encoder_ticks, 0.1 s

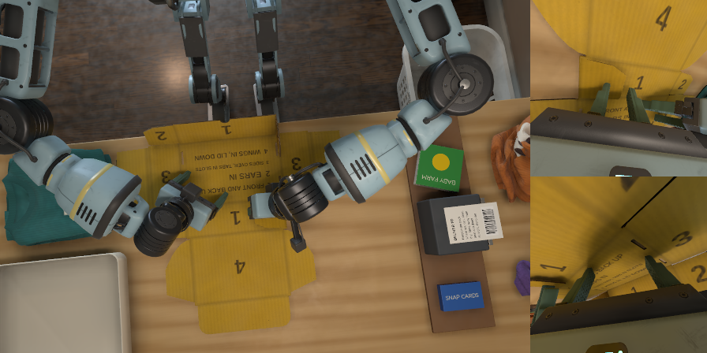R joints 93 24 -89 76 108 -82 81, 453 -72 18, -48 32 -82, -56 -83 0, 89. L joints 103 28 -100 90 -91 54 -119, 518 50 29, 3 -38 -92, 2 -92 38, 31. Torso joints 424. Base. Camera 578 54 942, -15 1 -99, 8 100 0
3105,2324,1041,2910,3277,1116,2969,89,3219,2366,907,3069,1017,2660,693,31,424,0,0,2048

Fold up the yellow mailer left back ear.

3098,2313,1030,2898,3272,1114,2970,90,3215,2367,910,3066,1019,2653,688,30,423,0,0,2048
